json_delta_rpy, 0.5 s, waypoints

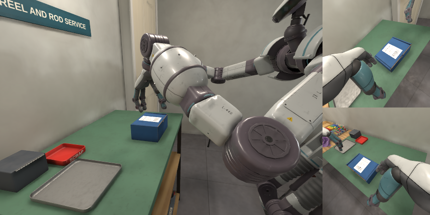R 720 -170 1034, -42 41 -81, 89 33 -30, 100, tips 21 -3 153, 30 118 155, 6 118 154. L 717 197 1028, -26 -1 -97, -88 41 23, 101, tips 21 3 153, 30 -119 154, 5 -119 154. Base. Camera 518 856 1211, 23 -94 -27, -97 -23 -1

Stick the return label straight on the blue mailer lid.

{"right": {"position": {"x": -3.3, "y": -0.2, "z": 1.7}, "grip": 0.85, "thumb": {"thumb_x": 0.1, "thumb_y": -0.4, "thumb_z": 0.0}, "index": {"index_x": -0.1, "index_y": 0.5, "index_z": 0.0}, "middle": {"middle_x": 0.1, "middle_y": 0.6, "middle_z": 0.0}}, "left": {"position": {"x": -4.7, "y": 0.4, "z": 2.2}, "rotation": {"roll": 0.1, "pitch": 0.0, "yaw": 0.1}, "thumb": {"thumb_x": 0.2, "thumb_y": -0.4, "thumb_z": 0.0}, "index": {"index_x": -0.1, "index_y": 0.4, "index_z": -0.1}, "middle": {"middle_x": 0.1, "middle_y": -0.6, "middle_z": 0.0}}, "base": {"forward": -0.1, "left": 0.0, "turn_left": 0.0}}
